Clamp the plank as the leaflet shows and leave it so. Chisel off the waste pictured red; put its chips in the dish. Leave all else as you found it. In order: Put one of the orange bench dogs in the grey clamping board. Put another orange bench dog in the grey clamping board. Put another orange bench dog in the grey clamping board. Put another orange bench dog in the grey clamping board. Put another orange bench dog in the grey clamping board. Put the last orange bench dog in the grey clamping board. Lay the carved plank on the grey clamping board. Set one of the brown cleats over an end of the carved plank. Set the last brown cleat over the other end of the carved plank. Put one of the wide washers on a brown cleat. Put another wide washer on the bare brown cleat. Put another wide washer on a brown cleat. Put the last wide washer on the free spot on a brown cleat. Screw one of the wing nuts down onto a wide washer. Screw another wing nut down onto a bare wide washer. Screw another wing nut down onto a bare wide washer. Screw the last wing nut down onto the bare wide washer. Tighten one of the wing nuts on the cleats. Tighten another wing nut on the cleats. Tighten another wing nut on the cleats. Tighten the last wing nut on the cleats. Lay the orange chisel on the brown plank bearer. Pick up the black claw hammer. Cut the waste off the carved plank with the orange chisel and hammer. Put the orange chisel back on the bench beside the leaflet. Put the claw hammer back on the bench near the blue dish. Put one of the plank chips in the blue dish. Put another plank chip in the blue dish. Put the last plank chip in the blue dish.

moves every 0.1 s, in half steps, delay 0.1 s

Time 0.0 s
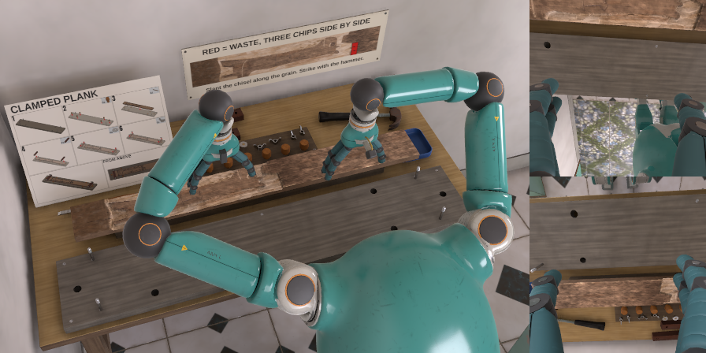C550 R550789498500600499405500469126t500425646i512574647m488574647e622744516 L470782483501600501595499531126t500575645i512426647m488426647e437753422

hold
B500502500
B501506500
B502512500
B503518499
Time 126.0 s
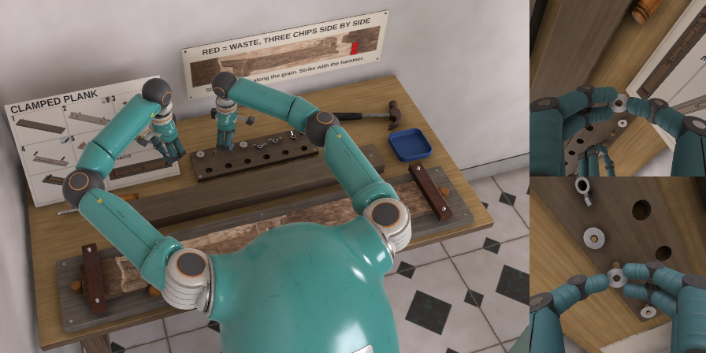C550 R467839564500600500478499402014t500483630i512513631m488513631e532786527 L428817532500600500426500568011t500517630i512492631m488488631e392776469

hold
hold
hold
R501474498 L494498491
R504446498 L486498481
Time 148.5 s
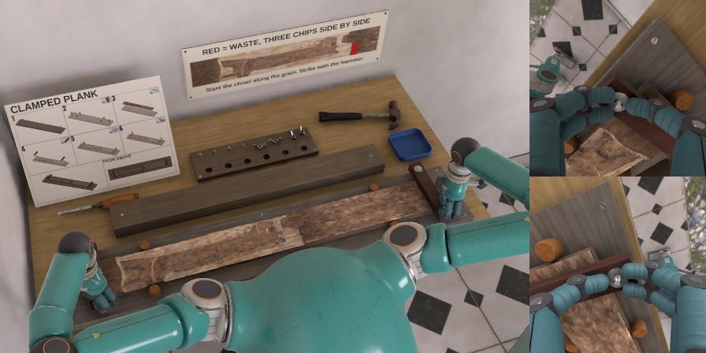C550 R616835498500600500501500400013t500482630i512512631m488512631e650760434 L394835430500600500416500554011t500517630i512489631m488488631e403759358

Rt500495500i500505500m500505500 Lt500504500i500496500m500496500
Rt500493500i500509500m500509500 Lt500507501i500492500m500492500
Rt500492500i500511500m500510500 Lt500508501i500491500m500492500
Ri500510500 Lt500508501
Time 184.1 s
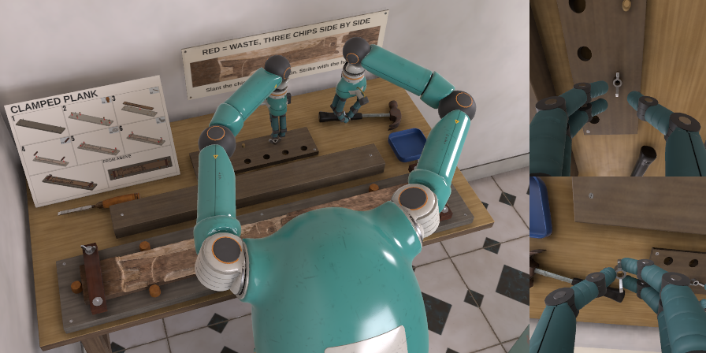C550 R555816570500600500410500456004t500490645i512511646m488511646e619776535 L504833574500600500477500597021t500520646i512481646m488481647e465782510

L500542500
L500538500
L500532500
L500524500
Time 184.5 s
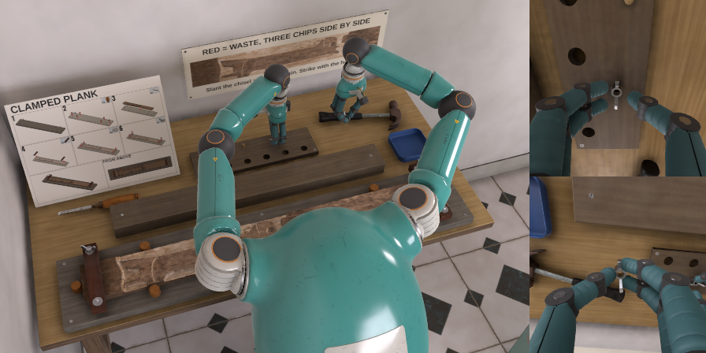C550 R555816570500600500410500456004t500490645i512511646m488511646e619776535 L504842574500600500475500597021t500520646i512481646m488481647e465786510

L500512500
L498504499
hold
hold
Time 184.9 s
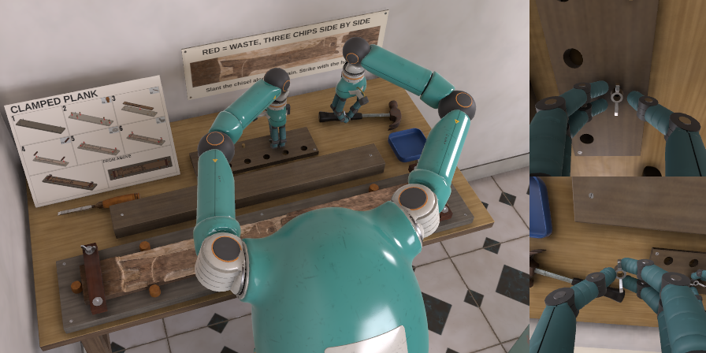C550 R555816570500600500410500456004t500490645i512511646m488511646e618776535 L503843574500600500475500597021t500520646i512481646m488481647e464787510

hold
L500502500
hold
L500504500
Lt500496500i500504500m500504500
Lt500495500i500505500m500505500
Lt500495500
Lt500495500i500505500m500505500
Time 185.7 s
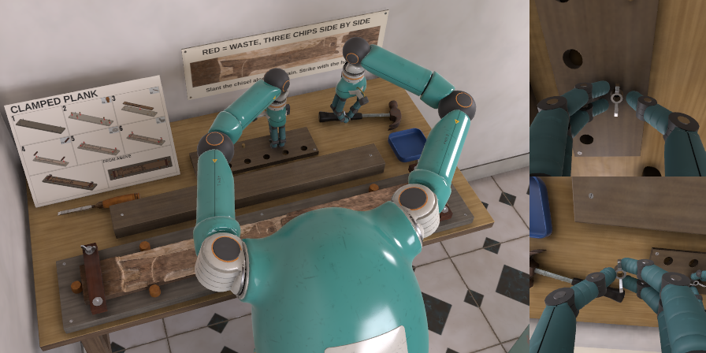C550 R555816570500600500410500456004t500490645i512511646m488511646e618776535 L503843574500600500475500597015t500517646i512485647m488484647e464787510

Lt500495500i500505500m500505500
L501502498t500495500i500505500m500505500
Lt500494500i500505500m500505500
Lt500499500i500505500m500501500
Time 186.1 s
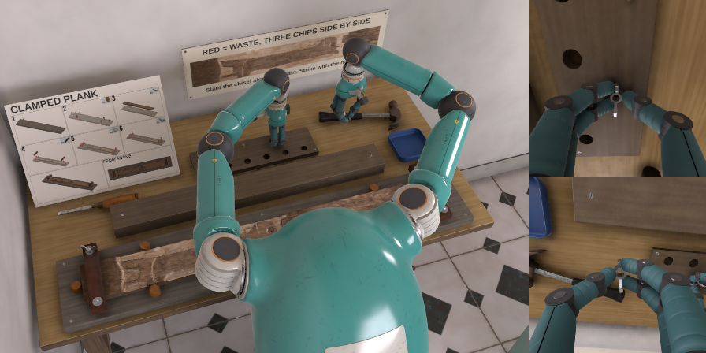C550 R555816570500600500410500456004t500490645i512511646m488511646e618776535 L503843574500600501475499597007t500513646i512489647m488489647e464787510

L500504500t500496498i500502499m500503499
Lt500492496i500505497m500506497
Lt500487494i500507496m500510496
Li500508496
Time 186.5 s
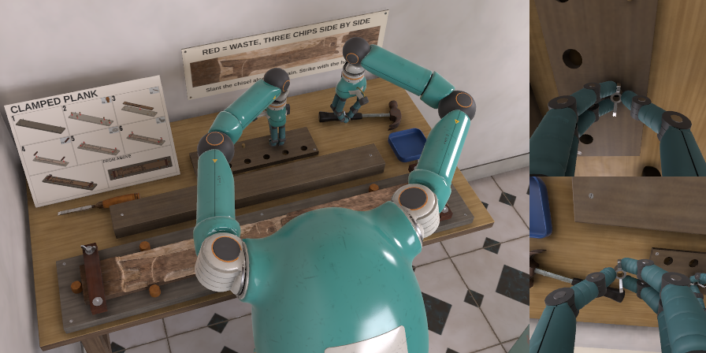C550 R555816570500600500410500456004t500490645i512511646m488511646e618776535 L503843574500600500475500597004t500512646i512491646m488489647e464787510

Lm500510496
Li500507497
hold
hold
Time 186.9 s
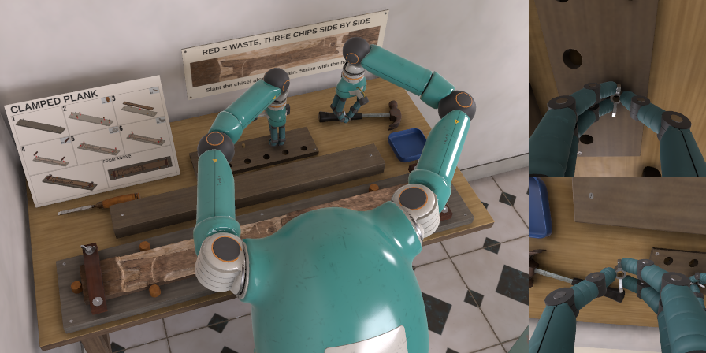C550 R555816570500600500410500456004t500490645i512511646m488511646e618776535 L503843574500600500475500597003t500511645i512492646m488489647e464787510

L500494500
L500488500
L500480500t500490496i500505498m500509496
L500474500t500492497i500504499m500508497
L500466500
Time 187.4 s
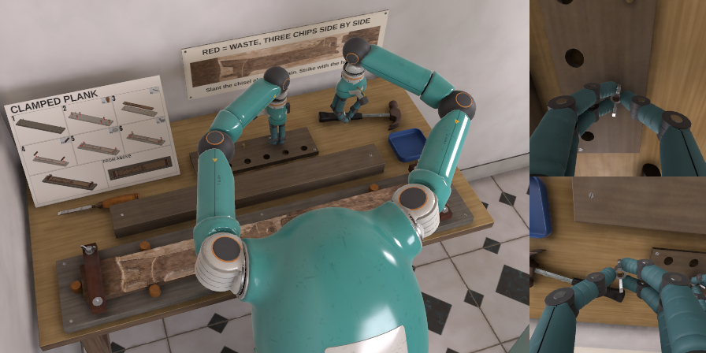C550 R555816570500600500410500456004t500490645i512511646m488511646e618776535 L503841574500600500475500597004t500511645i512492646m488489647e465785510

L502466501
L500478500i500505498
hold
hold
